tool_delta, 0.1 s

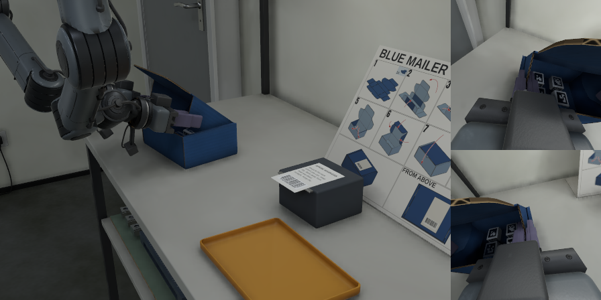R -89 403 1173, 79 32 52, 53 6 -85, 7. L -195 406 1329, 77 32 55, 59 -5 -80, 7. Base. Camera 511, -2 38 93, 100 4 0

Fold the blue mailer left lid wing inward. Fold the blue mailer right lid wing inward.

R496501501501499500493 L498501501500500499494
